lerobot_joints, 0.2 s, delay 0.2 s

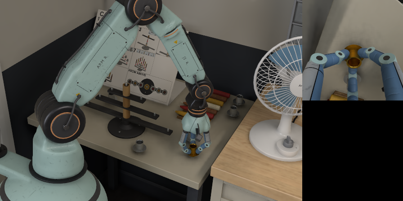R joints 37 27 117 13 28 -138, 318 -265 31, 1 0 -100, 1 100 0, 20, tips 0 -15 146, 17 10 146, -17 10 146. Torso joints 222. Base. Camera -848 -716 1039, 74 39 -55, 48 -88 2
{"j1.pos": 37.2, "j2.pos": 27.0, "j3.pos": 117.3, "j4.pos": 12.8, "j5.pos": 27.8, "j6.pos": -137.9, "grip.pos": 14, "thumb_x.pos": 0.0, "thumb_y.pos": -15.5, "thumb_z.pos": 145.9, "index_x.pos": 16.8, "index_y.pos": 9.9, "index_z.pos": 146.2, "middle_x.pos": -16.7, "middle_y.pos": 9.8, "middle_z.pos": 146.0, "t1.pos": 222.4, "forward.pos": 0.0, "left.pos": 0.0, "turn_left.pos": 0.0}

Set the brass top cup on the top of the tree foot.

{"j1.pos": 36.4, "j2.pos": 20.5, "j3.pos": 118.4, "j4.pos": 10.8, "j5.pos": 33.1, "j6.pos": -138.3, "grip.pos": 4, "thumb_x.pos": 0.0, "thumb_y.pos": -0.5, "thumb_z.pos": 138.9, "index_x.pos": -2.7, "index_y.pos": -2.5, "index_z.pos": 134.8, "middle_x.pos": 2.4, "middle_y.pos": -1.8, "middle_z.pos": 134.6, "t1.pos": 222.4, "forward.pos": 0.0, "left.pos": 0.0, "turn_left.pos": 0.0}
